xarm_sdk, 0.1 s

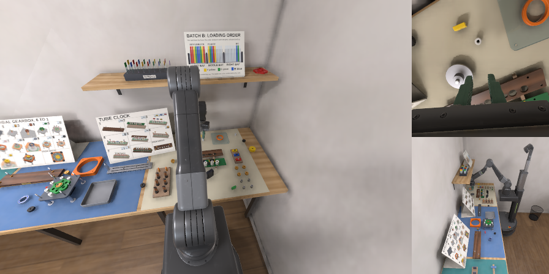R 632 -86 92, -1 0 -100, -36 -93 0, 26. Base. Head -9 41. Camera -84 -13 723, 74 -11 -66, -15 -99 0
arm.set_servo_cartesian([632.2, -86.4, 91.9, 179.9, 0.4, -21.0])
arm.set_gripper_position(202)
base.move(0.0, 0.0, 0.0)
head.move(-8.5, 41.4)

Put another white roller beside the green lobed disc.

arm.set_servo_cartesian([663.4, -94.5, 81.6, 179.8, 0.0, -21.0])
